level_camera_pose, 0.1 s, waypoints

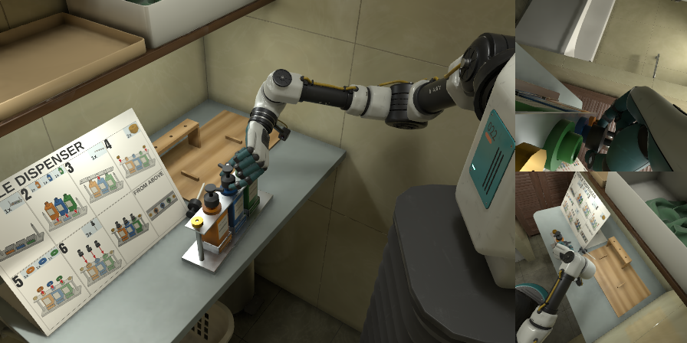R -63 652 771, -77 51 -38, 44 1 -90, 20, tips 15 23 124, 15 70 126, 7 45 62, -10 42 56, -22 42 51. Base. Camera 808, 0 63 77, 100 0 0
R484663443423551462544501410020t500500500i500500500m500500500r500500500l500500500 B500500500

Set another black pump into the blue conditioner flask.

R484663443423551462544501410038t500486500i500514500m500499506r500497503l500499503 B500500499
